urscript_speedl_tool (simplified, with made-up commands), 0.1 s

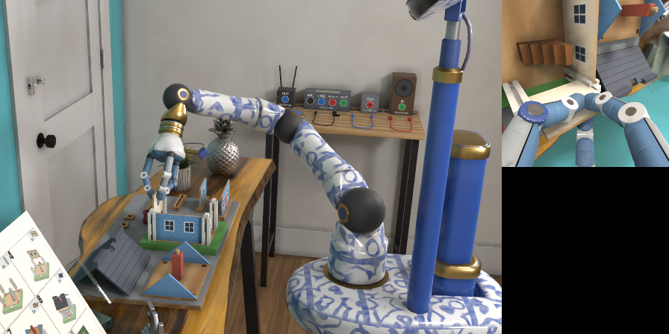R -203 621 1516, -13 79 -60, -58 -55 -60, 1, tips 0 -8 146, 6 2 146, -10 5 147. Base. Camera 753, 1 34 94, 100 -3 0

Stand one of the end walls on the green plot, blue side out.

speedl(in_tool([-0.021, -0.051, 0.074, 0.00, 0.00, 0.00]), a=5)
rq_move(255)
set_thumb([0.000, 0.000, 0.000])
set_index([0.000, 0.000, 0.000])
set_middle([0.000, 0.000, 0.000])
set_base([0.000, 0.000, 0.00])
